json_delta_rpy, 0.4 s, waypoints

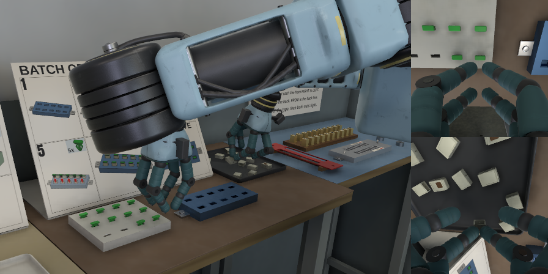R 443 -264 45, 27 8 -96, -89 41 -22, 37, tips 19 -26 111, 19 27 111, -19 8 128, -19 -8 128. L 413 115 62, 0 0 -100, -28 -96 0, 5, tips 19 10 131, 19 -10 131, -19 -10 131, -19 11 131. Base. Camera 2 727 394, 46 -84 -27, -86 -50 8

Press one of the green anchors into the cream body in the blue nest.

{"right": {"position": {"x": -12.4, "y": 40.8, "z": 15.7}, "rotation": {"roll": -20.7, "pitch": -7.1, "yaw": 32.5}, "thumb": {"thumb_x": 0.0, "thumb_y": 0.3, "thumb_z": -0.2}, "index": {"index_x": 0.0, "index_y": -0.5, "index_z": -0.7}, "middle": {"middle_x": 0.0, "middle_y": -5.0, "middle_z": -2.1}, "ring": {"ring_x": 0.0, "ring_y": 5.0, "ring_z": -2.1}}, "left": {"position": {"x": 0.1, "y": 0.0, "z": 0.0}, "thumb": {"thumb_x": 0.0, "thumb_y": -0.9, "thumb_z": -0.5}, "index": {"index_x": 0.0, "index_y": -0.1, "index_z": -0.4}, "middle": {"middle_x": 0.0, "middle_y": -0.1, "middle_z": -0.4}, "ring": {"ring_x": 0.0, "ring_y": -0.6, "ring_z": -0.8}}}
